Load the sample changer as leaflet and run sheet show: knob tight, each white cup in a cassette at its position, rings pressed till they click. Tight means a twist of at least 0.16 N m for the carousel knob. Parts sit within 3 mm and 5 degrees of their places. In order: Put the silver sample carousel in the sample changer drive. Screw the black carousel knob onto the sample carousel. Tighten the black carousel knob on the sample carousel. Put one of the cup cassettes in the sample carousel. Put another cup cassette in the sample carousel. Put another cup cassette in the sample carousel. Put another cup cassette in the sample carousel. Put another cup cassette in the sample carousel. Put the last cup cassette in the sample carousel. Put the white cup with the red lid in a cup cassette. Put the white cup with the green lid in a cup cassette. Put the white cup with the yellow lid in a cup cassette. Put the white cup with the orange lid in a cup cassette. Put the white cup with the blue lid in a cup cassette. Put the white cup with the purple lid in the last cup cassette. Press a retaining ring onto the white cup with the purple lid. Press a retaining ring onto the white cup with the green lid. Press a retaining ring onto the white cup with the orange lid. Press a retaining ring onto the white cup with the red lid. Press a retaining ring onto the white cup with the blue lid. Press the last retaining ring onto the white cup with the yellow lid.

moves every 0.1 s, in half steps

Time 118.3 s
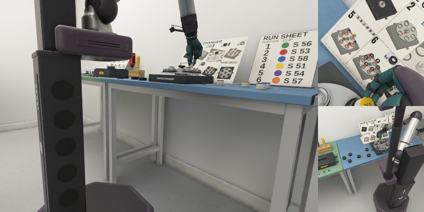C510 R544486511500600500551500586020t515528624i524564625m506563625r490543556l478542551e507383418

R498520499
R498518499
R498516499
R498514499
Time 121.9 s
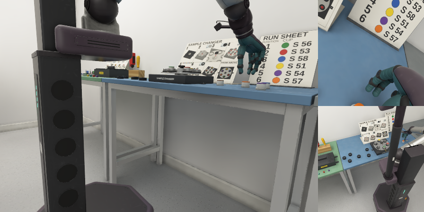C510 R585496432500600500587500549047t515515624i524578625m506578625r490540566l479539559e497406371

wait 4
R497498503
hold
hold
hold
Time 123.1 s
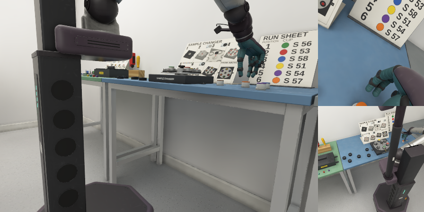C510 R586500432500600500587500549047t515515624i524578625m506578625r490540566l479539559e498407371

R499538496
R499530497
R498518499
hold
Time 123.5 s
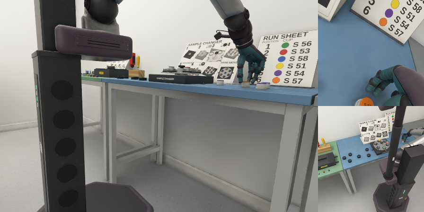C510 R586505431500600500587500549047t515515624i524578625m506578625r490540566l479539559e500410371

hold
hold
R497500501t500506500i500494500m500494500e504494508
R497500503t500512500i500488500m500488500
Rt500512500i500488500m500488500
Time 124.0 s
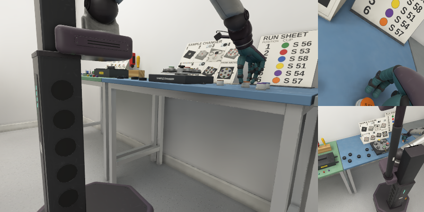C510 R586505432500600500587500549037t515520624i524573626m506573625r490540566l479539559e500409371

R497500501t500511500m500489500
Rt500503500i499494500m500495500
R498496499t501503499i499497499m500498499
R498486499t501514496i499493498m500493497r500500498l500500498
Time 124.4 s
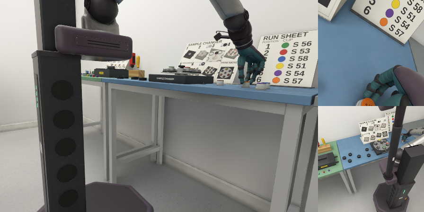C510 R586505432500600500587500549023t515526625i524564626m506565626r490540566l479539559e500409372

R495472503t502524491i498490496m500489494r500500497
R483454513t501516495i499493498m500493497l501500497
R465442531500496500500t501514496r500500497
R442436555500492500500m499492497r500500497l501501498
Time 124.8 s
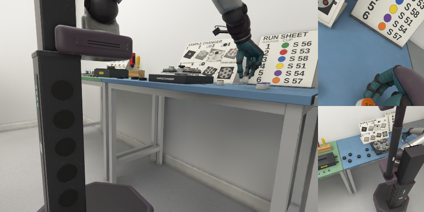C510 R584499434500600500587500550021t515528624i524564625m507565625r490540563l479539556e498405372

R421438576500490500500l500500498
R406444590500488500500r500500497l500500498e468418542
R395450597500486500500t501517495i499492498m500491497l500500498e469416551
R392456600500486500500t501519494i499491497m500490496r500501497l500501498e469420557
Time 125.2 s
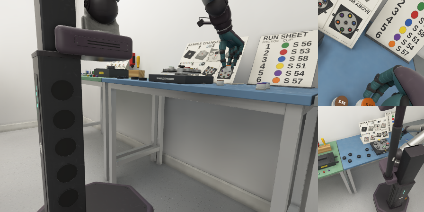C510 R568489448501600500583500556021t515528624i524564625m506565625r490540559l479540554e492391378

R392462602499486502500t502521493i498490497m500489496l500501498e470424562
R392468602499486502500i498490497r500501498l500501498e472428569
R392470602500486500500i498491497r500501498e470432574
R392472602502484501500t501519494l500501499e468436580
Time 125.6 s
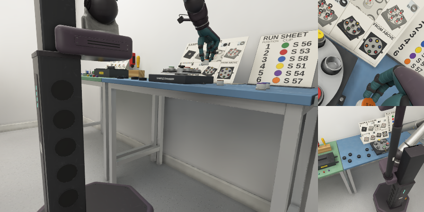C510 R549482466501600499578500562020t515529624i524564625m506565625r490541557l478541552e486377391

R389476603502484501500e467440584
R389480603501486503500m500490496r500502499e466446588
R389486603499486502500e467454590
R392492602500486500500t501516495i499493498m500491496e470464587
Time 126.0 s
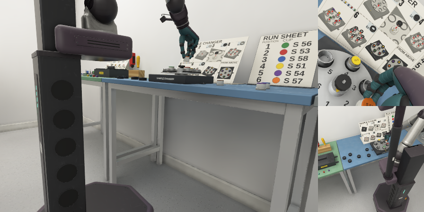C510 R530479484500600500572500569020t515529624i524563625m506565625r490543556l478542551e480367407

R395498597500486500500t501518494i499492497m500490496e481474578
R410506585502490501500e500488565
R426516569502492501500e522502549
R452524544i498492498
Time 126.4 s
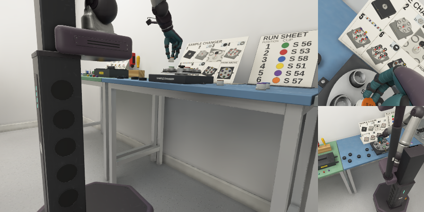C510 R513479500500600500567500574020t515529624i524563625m506565625r490543556l478542551e478364419

R473526525t500512497i499495499m500493497
R489520509
hold
R499502497
